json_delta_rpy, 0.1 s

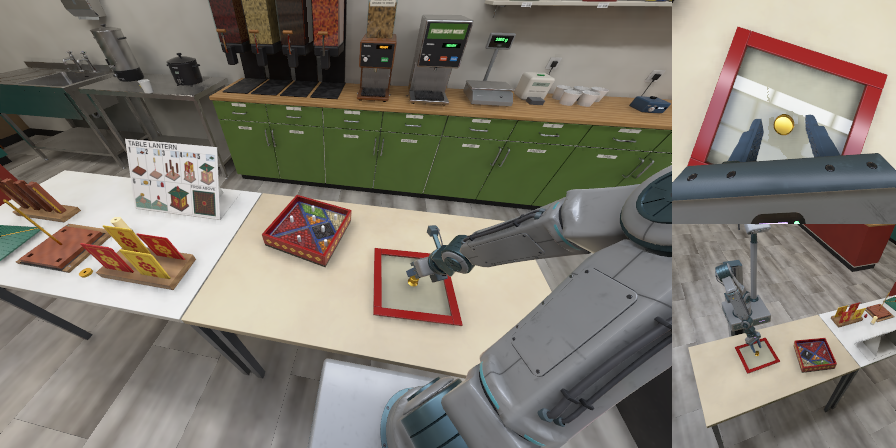R 465 -26 929, 37 19 -91, 44 -90 -1, 52. Base. Camera 3 163 1565, 70 12 -71, 17 -99 0

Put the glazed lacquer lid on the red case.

{"arm": {"position": {"x": -0.6, "y": 0.6, "z": -6.8}, "rotation": {"roll": -0.1, "pitch": 0.6, "yaw": -0.3}}}
